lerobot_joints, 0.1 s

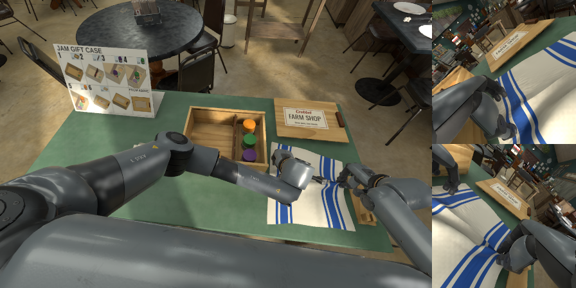R joints -31 54 -1 118 35 -42 21, 406 -431 40, -1 0 -100, 100 0 -1, 0, tips 17 33 124, 24 48 124, 6 48 124, -14 42 56. L joints 56 -2 -95 75 18 -80 106, 441 -209 19, 0 0 -100, -100 1 0, 61, tips 17 -9 123, 27 -85 125, 6 -87 125, -13 -40 66. Torso joints 746. Base. Head 8 58. Camera 118 9 667, 52 7 -85, 14 -99 0
{"right_j1.pos": -31.3, "right_j2.pos": 54.3, "right_j3.pos": -1.3, "right_j4.pos": 118.1, "right_j5.pos": 35.0, "right_j6.pos": -42.0, "right_j7.pos": 21.0, "right_grip.pos": 0, "right_thumb_x.pos": 16.7, "right_thumb_y.pos": 33.2, "right_thumb_z.pos": 123.5, "right_index_x.pos": 23.6, "right_index_y.pos": 48.2, "right_index_z.pos": 124.2, "right_middle_x.pos": 5.6, "right_middle_y.pos": 47.6, "right_middle_z.pos": 124.0, "right_ring_x.pos": -13.5, "right_ring_y.pos": 42.4, "right_ring_z.pos": 56.3, "left_j1.pos": 56.2, "left_j2.pos": -2.4, "left_j3.pos": -94.5, "left_j4.pos": 75.4, "left_j5.pos": 18.3, "left_j6.pos": -79.5, "left_j7.pos": 105.7, "left_grip.pos": 64, "left_thumb_x.pos": 16.6, "left_thumb_y.pos": -8.7, "left_thumb_z.pos": 123.2, "left_index_x.pos": 27.1, "left_index_y.pos": -85.4, "left_index_z.pos": 125.2, "left_middle_x.pos": 5.6, "left_middle_y.pos": -87.0, "left_middle_z.pos": 125.0, "left_ring_x.pos": -13.1, "left_ring_y.pos": -40.3, "left_ring_z.pos": 66.3, "t1.pos": 746.3, "forward.pos": 0.0, "left.pos": 0.0, "turn_left.pos": 0.0, "pan.pos": 7.9, "tilt.pos": 58.0}

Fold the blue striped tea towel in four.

{"right_j1.pos": -31.5, "right_j2.pos": 54.4, "right_j3.pos": -1.1, "right_j4.pos": 118.4, "right_j5.pos": 35.0, "right_j6.pos": -42.1, "right_j7.pos": 21.0, "right_grip.pos": 0, "right_thumb_x.pos": 21.6, "right_thumb_y.pos": 68.6, "right_thumb_z.pos": 107.4, "right_index_x.pos": 22.5, "right_index_y.pos": 30.0, "right_index_z.pos": 116.1, "right_middle_x.pos": 5.6, "right_middle_y.pos": 33.2, "right_middle_z.pos": 115.4, "right_ring_x.pos": -13.4, "right_ring_y.pos": 42.5, "right_ring_z.pos": 56.2, "left_j1.pos": 57.9, "left_j2.pos": -1.2, "left_j3.pos": -94.8, "left_j4.pos": 79.1, "left_j5.pos": 20.0, "left_j6.pos": -81.5, "left_j7.pos": 106.8, "left_grip.pos": 63, "left_thumb_x.pos": 16.7, "left_thumb_y.pos": -8.8, "left_thumb_z.pos": 123.2, "left_index_x.pos": 27.0, "left_index_y.pos": -85.2, "left_index_z.pos": 125.3, "left_middle_x.pos": 5.6, "left_middle_y.pos": -85.6, "left_middle_z.pos": 124.9, "left_ring_x.pos": -13.3, "left_ring_y.pos": -40.2, "left_ring_z.pos": 66.4, "t1.pos": 745.5, "forward.pos": 0.0, "left.pos": 0.0, "turn_left.pos": 0.0, "pan.pos": 7.9, "tilt.pos": 58.0}
